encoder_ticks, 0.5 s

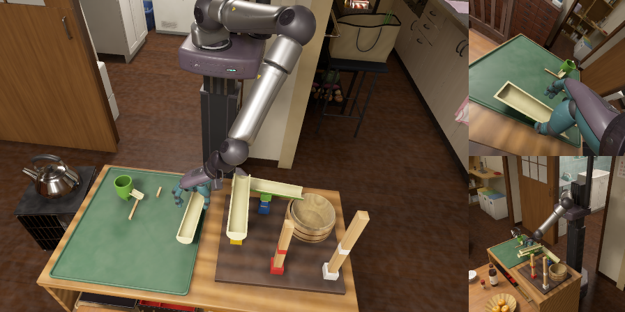R joints -51 79 -41 90 12 32 116, 535 50 91, 14 0 -99, 3 -100 0, 63, tips 15 8 124, 23 86 126, 6 86 125, -10 41 66, -21 39 60. Torso joints 875. Base. Camera 1071 245 853, -71 -10 -70, -18 98 4
1467,2952,1580,3071,2180,2413,3364,63,15,8,124,23,86,126,6,86,125,-10,41,66,-21,39,60,875,0,0,2048

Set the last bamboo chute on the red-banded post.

1477,3000,1591,3040,2188,2397,3376,63,15,8,124,23,86,125,6,86,125,-10,41,65,-21,39,59,875,0,0,2048
